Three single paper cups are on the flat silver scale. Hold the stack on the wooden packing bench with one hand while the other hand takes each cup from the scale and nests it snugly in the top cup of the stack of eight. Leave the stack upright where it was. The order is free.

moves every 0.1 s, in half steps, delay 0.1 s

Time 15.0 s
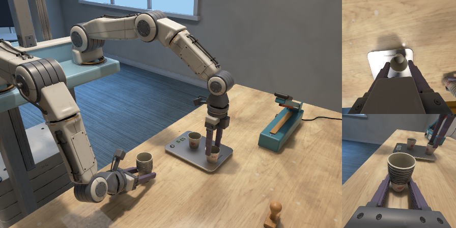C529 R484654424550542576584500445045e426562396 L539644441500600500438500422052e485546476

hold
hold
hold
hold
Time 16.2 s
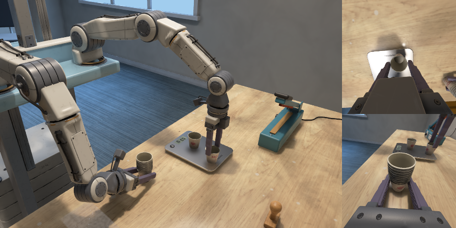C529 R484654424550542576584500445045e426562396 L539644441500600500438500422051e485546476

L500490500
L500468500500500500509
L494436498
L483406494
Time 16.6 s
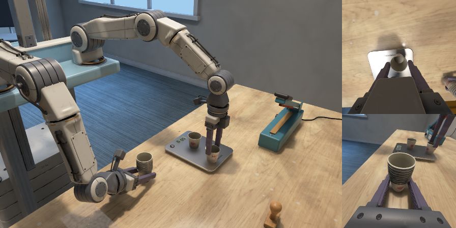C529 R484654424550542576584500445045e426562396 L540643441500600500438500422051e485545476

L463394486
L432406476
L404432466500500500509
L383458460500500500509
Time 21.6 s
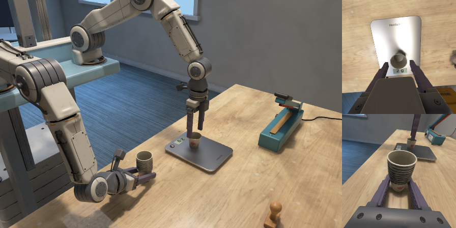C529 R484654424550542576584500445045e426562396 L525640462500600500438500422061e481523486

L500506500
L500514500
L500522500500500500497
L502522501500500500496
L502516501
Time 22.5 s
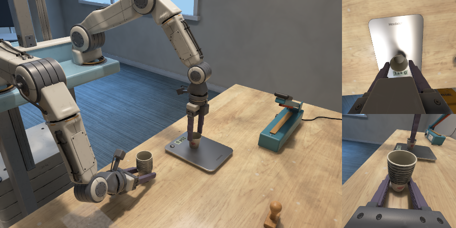C529 R484654424550542576584500445045e426562396 L525644463500600500438500422054e482526486

hold
hold
hold
hold
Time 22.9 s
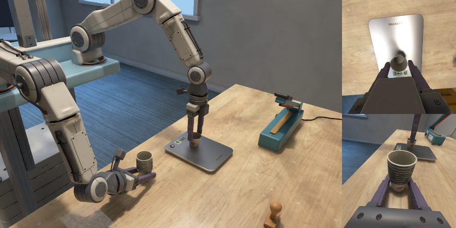C529 R484654424550542576584500445045e426562396 L525644462500600500438500422051e482526486

hold
L500500500500500500497
L500500500500500500509
L500500500500500500497
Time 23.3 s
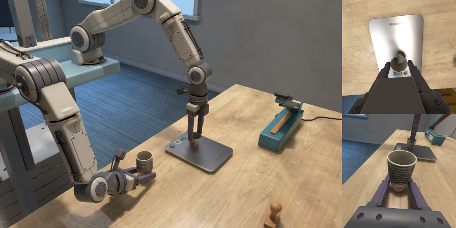C529 R484654424550542576584500445045e426562396 L525644462500600500438500422050e482526486

L500500500500500500496
L500500500500500500509
L500500500500500500497
hold
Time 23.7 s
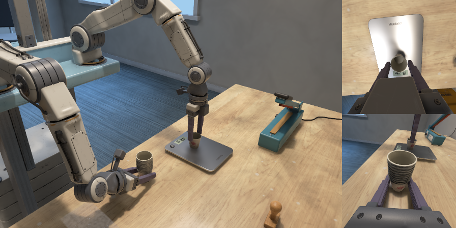C529 R484654424550542576584500445045e426562396 L525644462500600500438500422050e482526486

hold
hold
hold
hold
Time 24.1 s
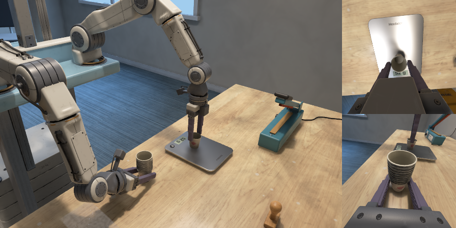C529 R484654424550542576584500445045e426562396 L525644462500600500438500422047e482526486

hold
hold
hold
hold
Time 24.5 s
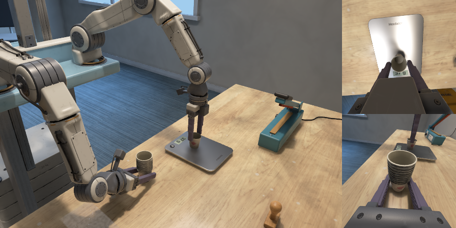C529 R484654424550542576584500445045e426562396 L525644462500600500438500422047e482526486

hold
hold
hold
L498496499
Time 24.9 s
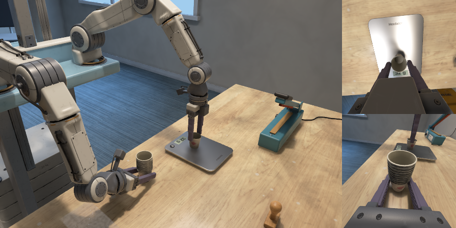C529 R484654424550542576584500445045e426562396 L525644462500600500438500422047e482526486

L498474499
L498446499
L494412494
L484390484
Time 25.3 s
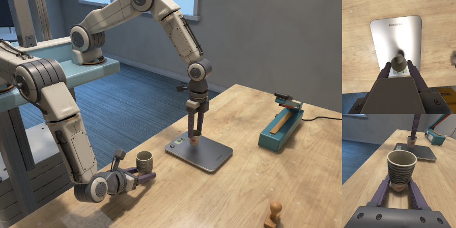C529 R484654424550542576584500445045e426562396 L525639462500600500438500422047e481524486

L460394462
L436414439
L417446420
L405468410
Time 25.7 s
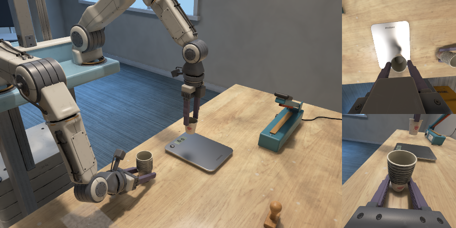C529 R484654424550542576584500445045e426562396 L518623456500600500438500422047e473513487

L400482406
L399488404
L399490404
L399492404
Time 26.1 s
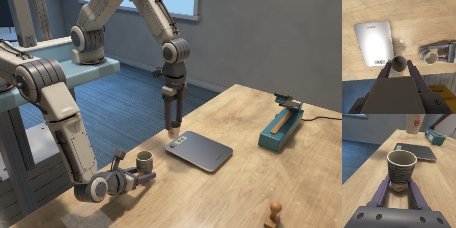C529 R484654424550542576584500445045e426562396 L503620441500600500438500422047e463509480

L400492406
L405496410
L423506426
L443516448
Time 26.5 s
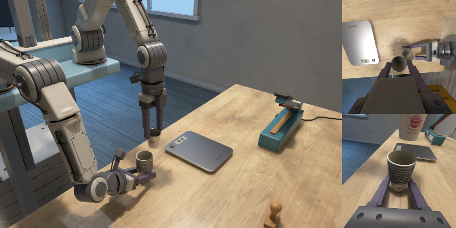C529 R484654424550542576584500445045e426562396 L487619425500600500438500422047e454509472

L469516471
hold
hold
hold
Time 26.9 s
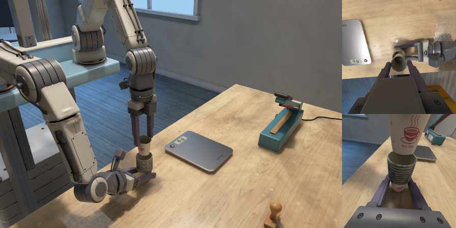C529 R484654424550542576584500445045e426562396 L481621420500600500438500422047e451510468

hold
L500512500
L498526499
L498544499
L498552499
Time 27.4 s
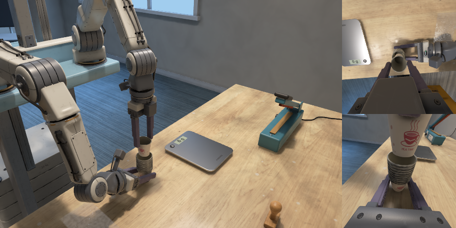C529 R484654424550542576584500445045e426562396 L481623420500600500438500422047e452511467

L500554500
L499550502
L500540500
L500528500500500500514
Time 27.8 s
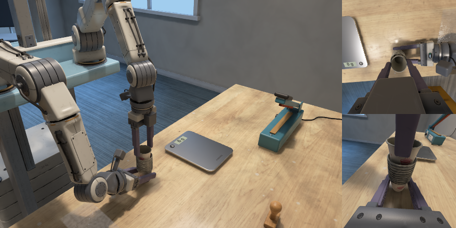C529 R484654424550542576584500445045e426562396 L481631420499600500438500422047e454516464

L500516500
hold
hold
hold
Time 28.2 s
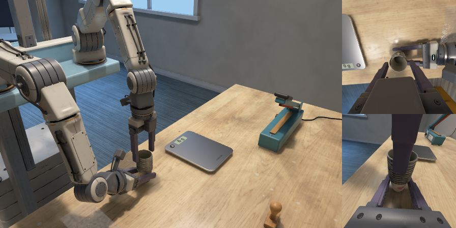C529 R484654424550542576584500445045e426562396 L481635420499600500438500422061e454518463

hold
L500486500
R500500500500500500524 L502470501
L503448503
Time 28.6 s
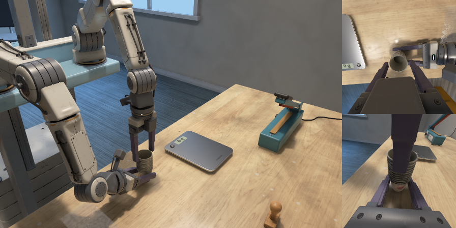C529 R484654424550542576584500445048e426562396 L481634420499600500438500422061e454518463

L507436511
L515430524
L524432537
L533444553
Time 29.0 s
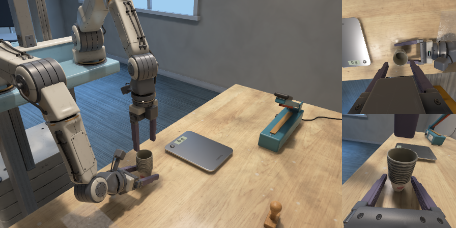C529 R484654424550542576584500445069e426562396 L482626422500600500438500422061e453512467

R499498497 L540456564
R489494484 L545464569
R477488467 L546470572
R464476444 L543474567
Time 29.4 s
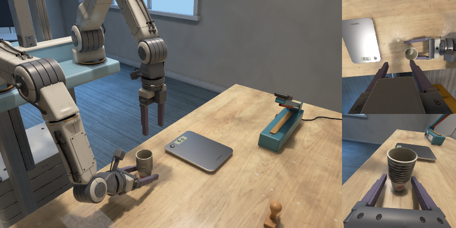C529 R483654423549542576584500445069e425562396 L489617432499600500438500422061e454506475

R454466428 L538478559
R453452426 L529482545
R454442434 L520486534
R466442451 L515492520
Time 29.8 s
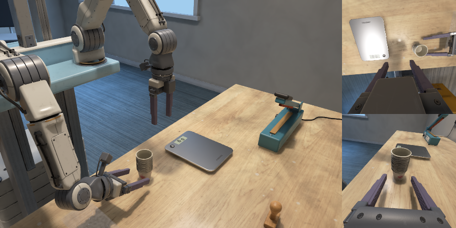C529 R476648412550542576584500445069e420558390 L495613441499600500438500422061e456503481

R475450467 L507496511
R487468481
hold
hold
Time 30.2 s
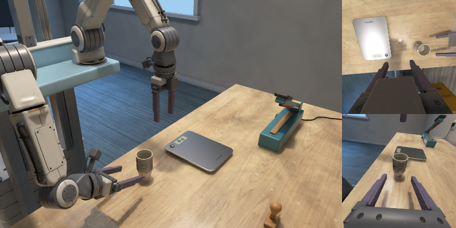C529 R472641406550542576584500445069e415551387 L496612443499600500438500422061e456502483

hold
hold
hold
hold
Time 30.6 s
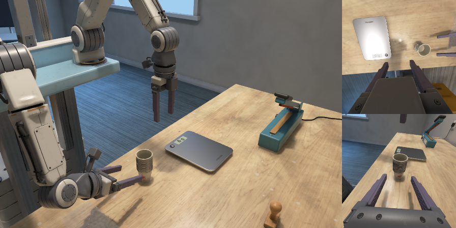C529 R472640406550542576584500445069e415551386 L496612443499600500438500422061e456502483

hold
hold
hold
hold
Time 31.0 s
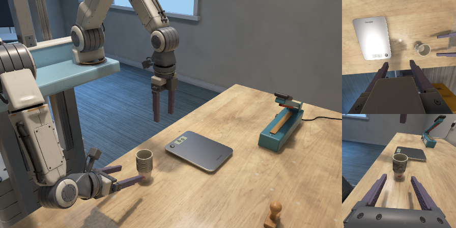C529 R472641406550542576584500445069e415551386 L496612443499600500438500422061e456502483

done
